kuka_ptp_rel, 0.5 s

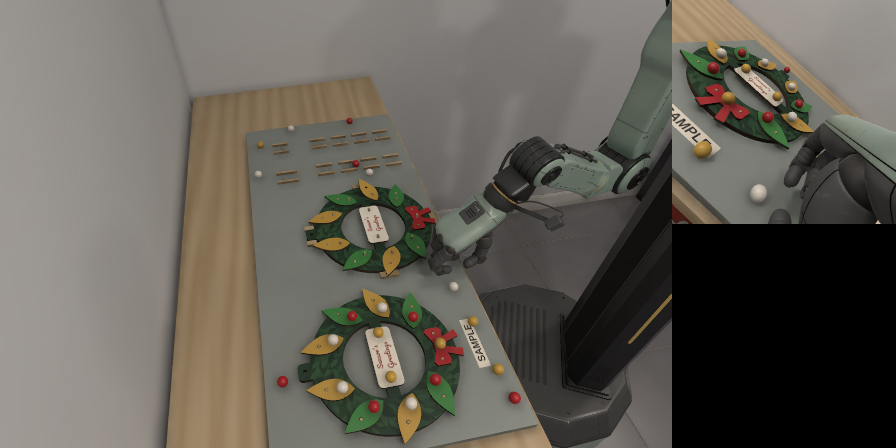R joints -48 -9 130 -7 -83 10, 366 301 912, 2 1 -100, 81 58 2, 15, tips 22 31 129, 23 79 130, 8 52 90, -14 48 79. Torso joints 688. Base. Camera 410 901 1636, 23 -65 -72, -95 -30 -3

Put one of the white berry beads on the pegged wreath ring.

PTP_REL {A1 -2.37, A2 0.71, A3 -4.91, A4 -1.54, A5 3.87, A6 2.68}
GRIP(12.4)
SET_thumb({thumb_x 0.0, thumb_y 2.3, thumb_z -0.4})
SET_index({index_x 0.0, index_y 2.3, index_z 1.1})
SET_middle({middle_x -1.0, middle_y 0.0, middle_z 1.5})
SET_ring({ring_x 0.0, ring_y 0.0, ring_z 1.7})
